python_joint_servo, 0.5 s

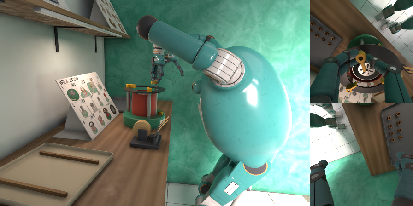R joints 135 93 -99 118 115 -90 54, 401 -294 257, -1 0 -100, 100 -7 -1, 126, tips 0 -86 139, 12 85 140, -12 84 140. L joints 133 31 -84 90 -67 85 -132, 417 -80 238, 4 1 -100, -79 61 -2, 13, tips 0 17 145, 12 -14 146, -12 -14 146. Torso joints 435. Base. Camera 32 993 386, 33 -91 -24, -94 -35 4
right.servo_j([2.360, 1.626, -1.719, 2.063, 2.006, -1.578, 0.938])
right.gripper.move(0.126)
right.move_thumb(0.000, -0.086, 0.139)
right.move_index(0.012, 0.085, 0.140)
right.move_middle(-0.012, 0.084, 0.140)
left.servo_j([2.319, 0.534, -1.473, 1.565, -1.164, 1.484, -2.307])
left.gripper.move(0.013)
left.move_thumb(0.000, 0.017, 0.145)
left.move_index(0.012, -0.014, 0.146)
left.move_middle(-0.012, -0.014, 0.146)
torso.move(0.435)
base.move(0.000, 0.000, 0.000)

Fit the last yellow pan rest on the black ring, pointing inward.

right.move_middle(-0.012, 0.085, 0.140)
left.servo_j([2.301, 0.533, -1.481, 1.582, -1.183, 1.464, -2.301])
left.gripper.move(0.000)
left.move_thumb(0.000, 0.009, 0.142)
left.move_index(0.012, -0.008, 0.144)
left.move_middle(-0.012, -0.008, 0.144)
